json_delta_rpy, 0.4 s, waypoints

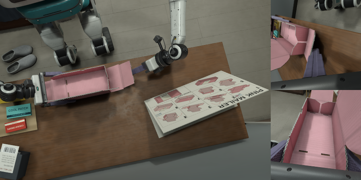R 453 -41 21, 6 82 -57, 100 -7 0, 125. L 478 266 56, -7 -73 -68, -31 66 -68, 0. Camera 705 211 997, -15 5 -99, 29 96 0

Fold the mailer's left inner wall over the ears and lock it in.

{"right": {"position": {"x": -0.2, "y": -1.3, "z": -3.0}, "rotation": {"roll": -0.4, "pitch": 0.1, "yaw": 0.1}, "grip": 0.90}, "left": {"position": {"x": -2.6, "y": -30.3, "z": 27.0}, "rotation": {"roll": -3.0, "pitch": -4.0, "yaw": -3.8}, "grip": 0.50}}
